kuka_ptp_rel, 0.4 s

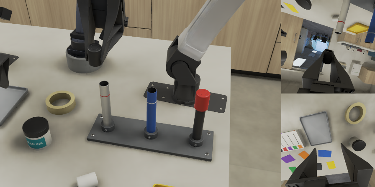R joints 42 12 95 73 90 36, 262 -84 104, 0 1 -100, -10 100 1, 75. L joints 79 -28 124 72 157 82, 232 155 194, 92 11 -38, -14 99 -7, 25. Camera 676 387 499, -74 -24 -62, -31 95 0

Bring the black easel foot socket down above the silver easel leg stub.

L: PTP_REL {A1 8.59, A2 -3.64, A3 8.89, A4 -3.37, A5 7.80, A6 0.45}
L: GRIP(15.0)
